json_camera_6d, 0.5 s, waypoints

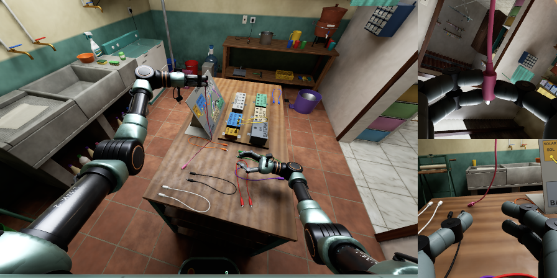R 159 102 750, -95 -21 24, 31 -71 64, 32, tips 0 -25 145, 12 24 147, -12 24 147. L -5 -236 618, 98 -5 21, -22 -38 90, 8, tips 0 14 129, 12 -11 130, -12 -11 130. Base. Head 0 48. Camera 746, 0 -67 -74
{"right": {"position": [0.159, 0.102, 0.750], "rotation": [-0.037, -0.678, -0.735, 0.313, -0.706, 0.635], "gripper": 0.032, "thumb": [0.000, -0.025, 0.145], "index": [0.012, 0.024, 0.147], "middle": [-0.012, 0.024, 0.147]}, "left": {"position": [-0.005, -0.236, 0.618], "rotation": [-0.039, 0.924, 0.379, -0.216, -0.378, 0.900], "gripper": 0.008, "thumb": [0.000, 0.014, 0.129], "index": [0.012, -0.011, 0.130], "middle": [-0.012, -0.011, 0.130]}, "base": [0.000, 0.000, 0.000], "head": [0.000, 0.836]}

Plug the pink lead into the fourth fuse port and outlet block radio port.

{"right": {"position": [0.158, 0.106, 0.753], "rotation": [-0.039, -0.678, -0.734, 0.313, -0.705, 0.636], "gripper": 0.032, "thumb": [0.000, -0.025, 0.145], "index": [0.012, 0.024, 0.147], "middle": [-0.012, 0.024, 0.147]}, "left": {"position": [-0.003, -0.301, 0.532], "rotation": [-0.022, 0.888, 0.458, -0.190, -0.454, 0.871], "gripper": 0.000, "thumb": [0.000, 0.002, 0.121], "index": [0.012, -0.001, 0.125], "middle": [-0.012, 0.000, 0.123]}, "base": [0.000, 0.000, 0.000], "head": [0.000, 0.837]}
